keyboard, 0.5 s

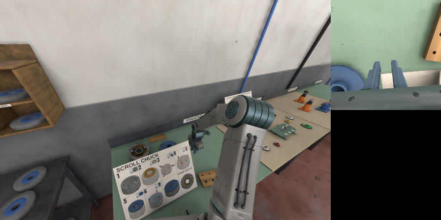R 203 664 513, 0 100 0, 41 0 -91, 20. Base. Camera 772, 0 53 85, 100 0 0

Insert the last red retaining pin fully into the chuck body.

> d106 f8 s80
